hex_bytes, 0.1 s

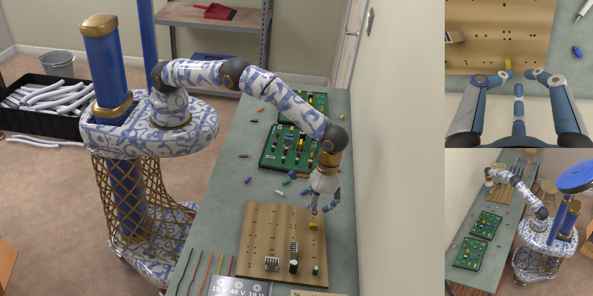R 289 858 834, -1 100 0, 63 1 78, 22, tips 0 -19 147, 17 10 146, -17 10 147. Base. Camera 940, 0 61 79, 100 0 0

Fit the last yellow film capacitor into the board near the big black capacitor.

7FD7FC801800800800D7C8008008008008008008008008007FE791800
